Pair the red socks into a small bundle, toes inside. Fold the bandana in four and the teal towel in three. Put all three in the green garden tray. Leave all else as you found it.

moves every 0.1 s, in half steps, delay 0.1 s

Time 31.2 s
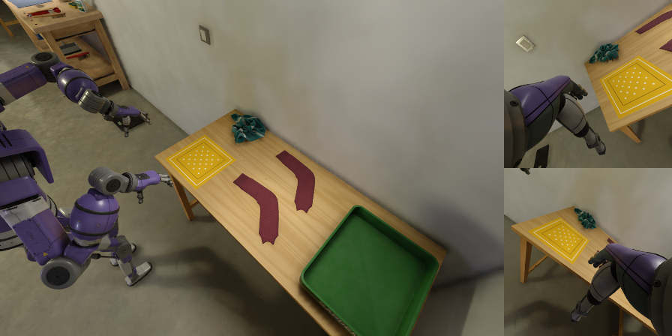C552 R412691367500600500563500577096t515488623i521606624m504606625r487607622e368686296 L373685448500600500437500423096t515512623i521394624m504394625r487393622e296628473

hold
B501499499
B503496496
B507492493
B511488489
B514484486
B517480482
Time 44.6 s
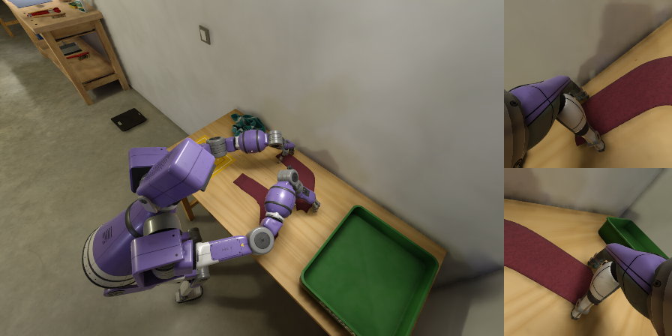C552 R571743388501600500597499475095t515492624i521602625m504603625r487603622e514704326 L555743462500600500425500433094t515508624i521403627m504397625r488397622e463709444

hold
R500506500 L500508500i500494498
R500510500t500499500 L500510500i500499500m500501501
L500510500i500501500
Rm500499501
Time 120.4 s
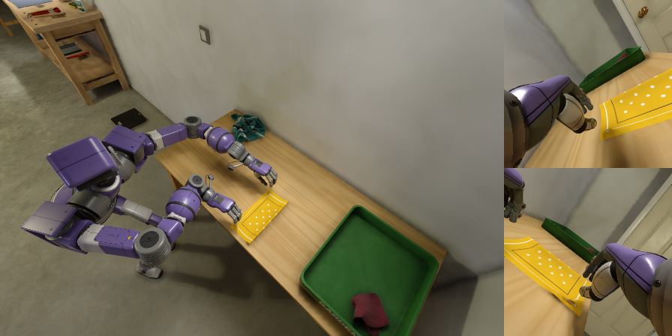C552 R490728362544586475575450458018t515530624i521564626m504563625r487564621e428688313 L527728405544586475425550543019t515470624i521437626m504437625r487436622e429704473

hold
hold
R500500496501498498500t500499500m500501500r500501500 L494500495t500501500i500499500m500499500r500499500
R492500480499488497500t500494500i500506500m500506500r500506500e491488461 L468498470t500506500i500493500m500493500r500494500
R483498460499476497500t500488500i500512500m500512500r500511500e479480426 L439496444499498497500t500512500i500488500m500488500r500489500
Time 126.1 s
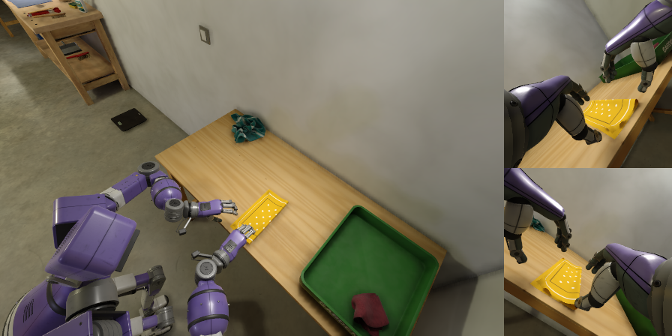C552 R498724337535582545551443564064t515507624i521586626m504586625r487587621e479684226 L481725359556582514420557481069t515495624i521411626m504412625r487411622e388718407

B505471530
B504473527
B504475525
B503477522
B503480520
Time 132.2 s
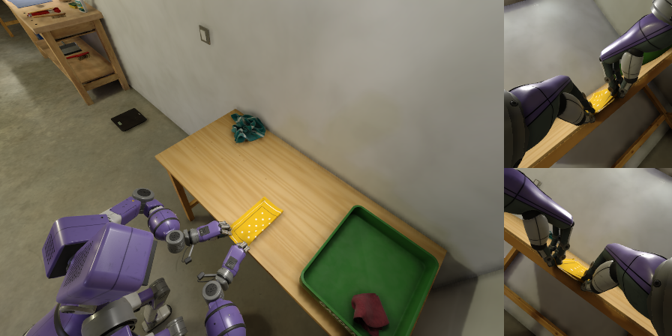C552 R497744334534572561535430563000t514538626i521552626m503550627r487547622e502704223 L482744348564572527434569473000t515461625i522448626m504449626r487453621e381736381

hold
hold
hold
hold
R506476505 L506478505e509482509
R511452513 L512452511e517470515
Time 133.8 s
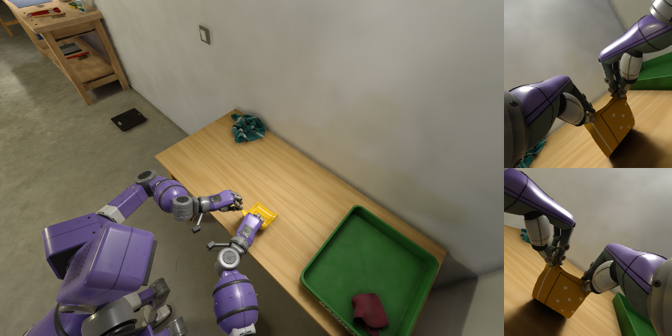C552 R510702347527581552542441570000t514538626i521551626m503550627r487547622e502672230 L495702361556580519427559466000t515461625i522449626m504450625r487453621e396708389

R527402527491500509500e499486538 L528402528491500509500
R527402527491502509500e499488546 L528400528491500509500
R527402527491500509500e493476553 L526400529491500509500
R527402527491500509500e490472560 L524400528492500507500
R527398527491500509500e483468568 L527400527491500509500
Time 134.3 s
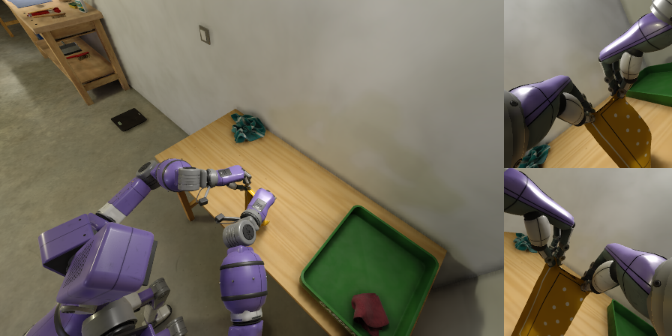C552 R517677354520587545546451574000t514538626i521551626m503550627r487547622e500665241 L502676368549586511422549461000t515461625i522449626m504450625r487453621e405690386

R525408526491500509500e476462569 L525406526491500509500
R515444514 L514444516
R506478505 L505478507498498499500
R503498499500502500500
hold
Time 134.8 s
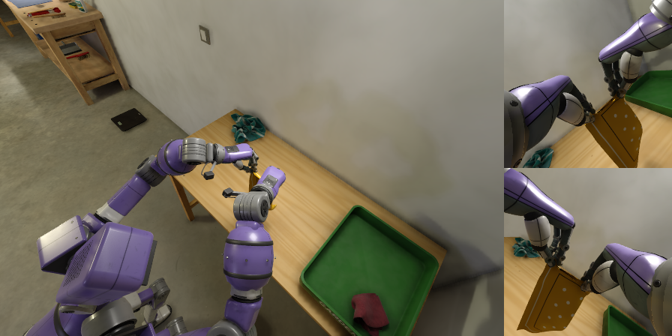C552 R521658359514591540549458577000t514538626i521551626m503550627r487547622e496658253 L506658373544589506420543458000t515461625i522449626m504450625r487453621e412676380

hold
hold
hold
hold
L499500502
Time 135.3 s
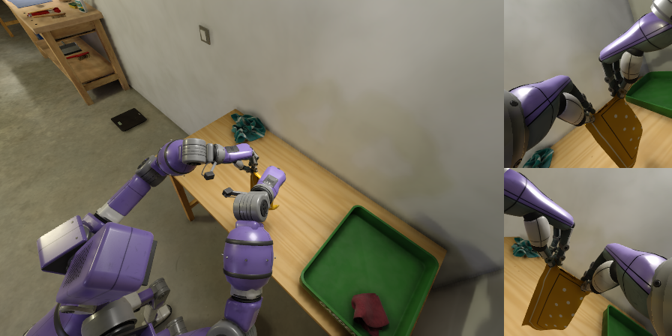C552 R521658359514591540549459577000t514538626i521551626m503550627r487547622e496658253 L506659373545589506420543458000t515461625i522449626m504450625r487453621e412676380

hold
hold
hold
hold
hold
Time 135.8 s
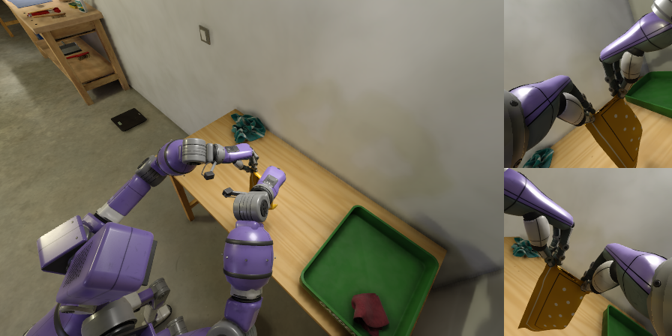C552 R521658359515591540549459577000t514538626i521551626m503550627r487547622e496658253 L506659373545589506420543458000t515461625i522449626m504450625r487453621e412676380

hold
hold
hold
B504500497
B512500491
R504502502 B524500482
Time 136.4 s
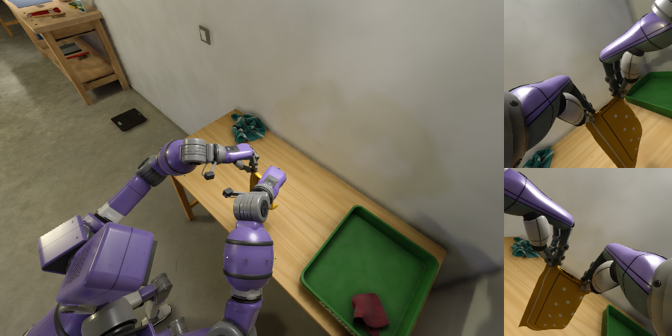C552 R522658358515591540549458576000t514538626i521551626m503550627r487547622e496658253 L507658373545589506420543458000t515461625i522449626m504450625r487453621e412676380

B536499472
B545499465
B554498458
B561498453
B566497449
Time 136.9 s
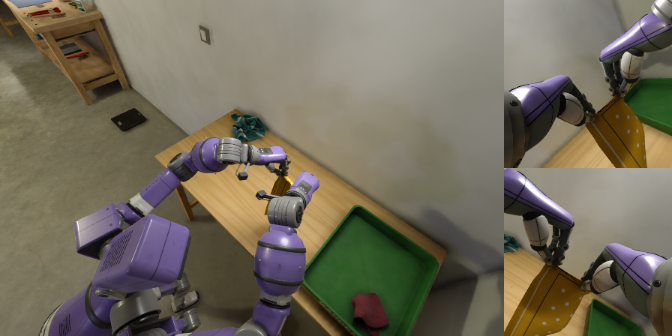C552 R550658353519591538558458570000t514538626i521551626m503550627r487547622e510658252 L537658369545589500416543468000t514461625i522449626m504450625r487453621e440676387

B569497446
B569496447
B569497447
B564497451
B559497454
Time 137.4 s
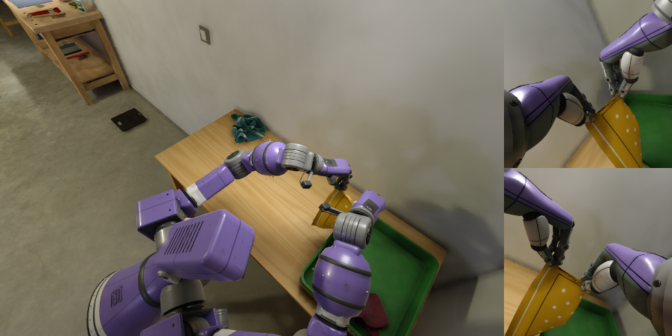C552 R595659337526591533571459558000t515538626i521551626m503550627r487547622e536658246 L585659356544589492411543485000t514461625i522449626m504450625r487453621e493676392

B552498459
B543499466
B534499474
B522499483
B510500491
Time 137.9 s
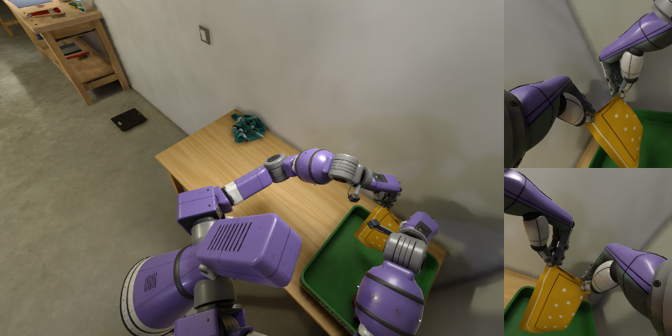C552 R623659322530591530577459548000t515538626i521551626m503550627r487547622e553658238 L615659342543589486410543496000t514461625i522449626m504450625r487453621e531676388

hold
hold
hold
hold
hold
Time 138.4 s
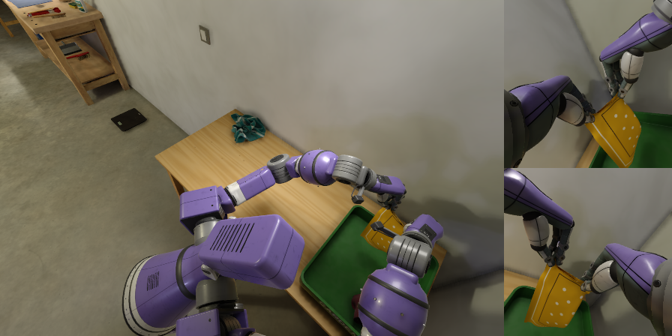C552 R624658321530591529578459547000t515538626i521551626m503550627r487547622e555658237 L616658340543589486410543497000t514461625i522449626m504450625r487453621e535676388

hold
hold
hold
hold
hold
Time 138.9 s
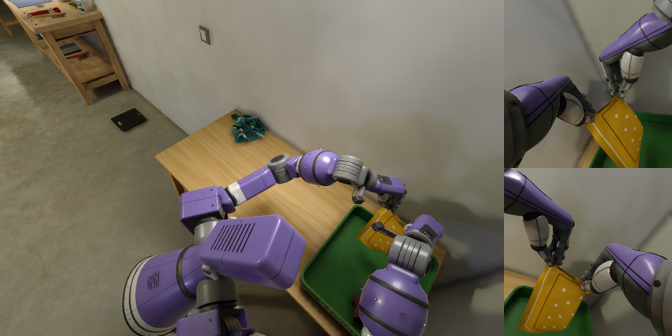C552 R624658321530591529578459547000t515538626i521551626m503550627r487547622e555658237 L617659340543589486410543497000t514461625i522449626m504450625r487453621e535676388

hold
hold
hold
hold
hold
hold
